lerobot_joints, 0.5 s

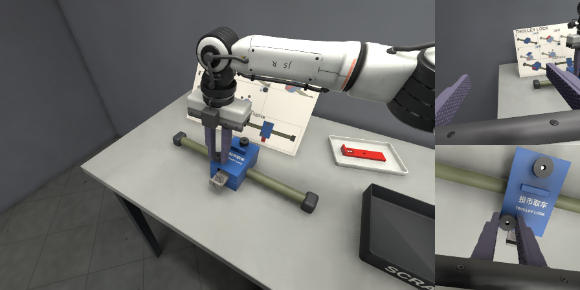R joints 98 11 -94 75 -82 89 95, 507 -23 884, 0 0 -100, -51 -86 0, 27. L joints -14 42 56 114 114 -70 139, 426 414 1057, 81 -58 -7, -58 -81 3, 128. Torso joints 278. Base. Camera 153 -4 1253, 73 -3 -68, -5 -100 0
{"right_j1.pos": 97.8, "right_j2.pos": 11.3, "right_j3.pos": -94.1, "right_j4.pos": 75.2, "right_j5.pos": -82.1, "right_j6.pos": 89.4, "right_j7.pos": 94.5, "right_grip.pos": 21, "left_j1.pos": -14.3, "left_j2.pos": 41.8, "left_j3.pos": 56.1, "left_j4.pos": 114.4, "left_j5.pos": 113.7, "left_j6.pos": -69.7, "left_j7.pos": 138.8, "left_grip.pos": 100, "t1.pos": 278.2, "forward.pos": 0.0, "left.pos": 0.0, "turn_left.pos": 0.0}

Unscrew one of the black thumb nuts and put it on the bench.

{"right_j1.pos": 96.1, "right_j2.pos": 11.4, "right_j3.pos": -91.5, "right_j4.pos": 75.1, "right_j5.pos": -84.1, "right_j6.pos": 91.1, "right_j7.pos": 26.9, "right_grip.pos": 17, "left_j1.pos": -14.3, "left_j2.pos": 41.8, "left_j3.pos": 56.1, "left_j4.pos": 114.4, "left_j5.pos": 113.7, "left_j6.pos": -69.7, "left_j7.pos": 138.8, "left_grip.pos": 100, "t1.pos": 278.2, "forward.pos": 0.0, "left.pos": 0.1, "turn_left.pos": 0.0}
